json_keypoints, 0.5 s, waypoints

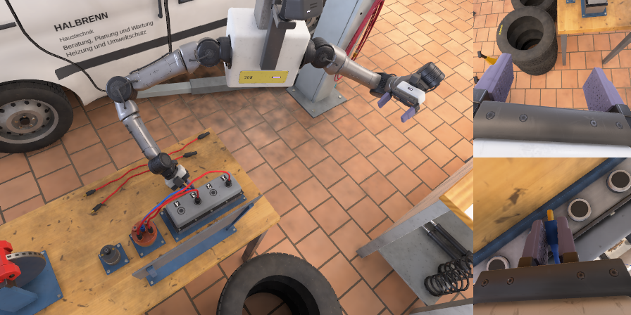R 439 -334 48, 35 66 -67, -47 74 48, 16. L 387 412 476, 45 -71 -55, -89 -36 -27, 94. Camera 1040 -337 1263, -52 16 -84, 12 99 11
{"right": {"points": [397.4, -412.7, 128.3, 447.9, -347.2, 39.5, 430.7, -320.3, 57.0]}, "left": {"points": [333.7, 497.2, 542.2, 336.2, 392.0, 461.1, 438.3, 432.7, 491.5]}}

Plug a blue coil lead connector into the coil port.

{"right": {"points": [431.6, -532.6, 216.8, 505.6, -495.4, 129.4, 499.9, -476.9, 134.7]}, "left": {"points": [333.8, 496.8, 542.0, 336.3, 391.7, 460.9, 438.3, 432.3, 491.4]}}
